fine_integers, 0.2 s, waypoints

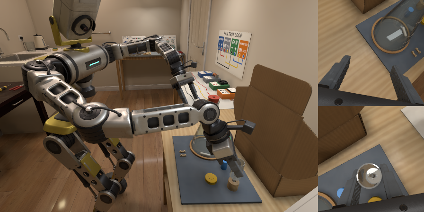R 698 -256 96, 54 -3 -84, -5 -100 0, 33. L 538 63 165, 47 -33 -82, -56 -83 1, 70. Camera 555 -665 489, -20 87 -45, 98 22 -2
69806,-25629,9581,29949,-738,8844,3320,53813,6342,16531,27091,-8282,8508,7034

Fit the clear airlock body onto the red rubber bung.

68549,-24871,14750,29945,-741,8858,2617,53805,6348,16535,27092,-8281,8510,7034
